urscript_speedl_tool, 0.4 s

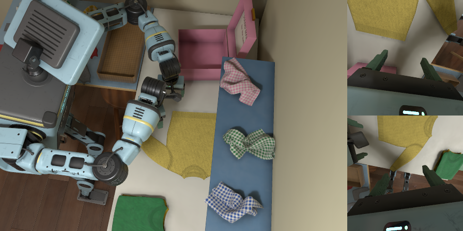R -78 1296 636, 0 100 0, 30 0 -95, 89. L -22 1437 814, 1 100 1, -100 1 8, 89. Base. Camera 2399, -1 90 44, 100 1 0

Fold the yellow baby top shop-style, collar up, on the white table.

speedl(in_tool([0.025, 0.083, 0.171, 0.00, -0.01, -0.59]), a=5) # right
rq_move(70) # right
speedl(in_tool([0.014, -0.028, 0.086, 0.00, 0.00, 0.00]), a=5) # left
rq_move(70) # left
set_base([0.000, 0.000, 0.000])
